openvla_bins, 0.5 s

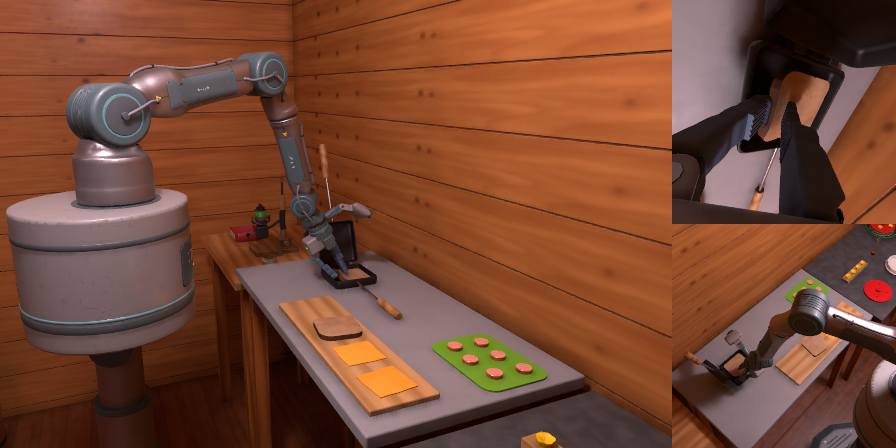R 17 140 1622, 43 81 39, 82 -54 22, 18. Base. Camera 568, 0 -97 -24

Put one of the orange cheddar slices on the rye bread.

127 106 97 128 129 125 50 128 128 128
